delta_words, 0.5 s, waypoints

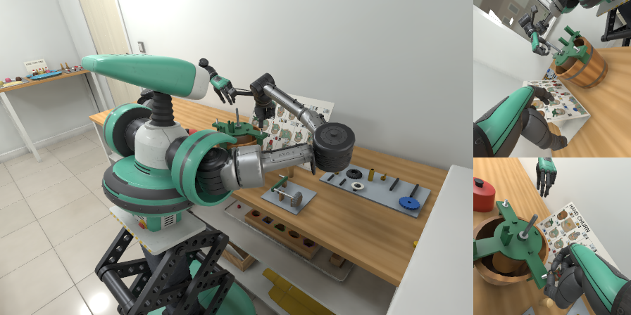R 61 439 949, 1 100 0, 13 0 99, 3, tips 18 33 106, 19 58 108, 7 44 67, -10 41 60, -22 41 54. L -84 446 1299, 37 93 -3, -50 23 83, 76, tips 16 -1 124, 24 -93 126, 6 -92 125, -10 -40 66, -21 -39 60. Base. Camera 669, -5 52 86, 100 9 0

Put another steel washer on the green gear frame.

R right 2 down 10 away 1 tipaway 0 close 3t500502498i500497498m500500500r500500500l501499501 L right 0 cw 1 close 1t500500500m500500500r500500500l499499499 B500499500
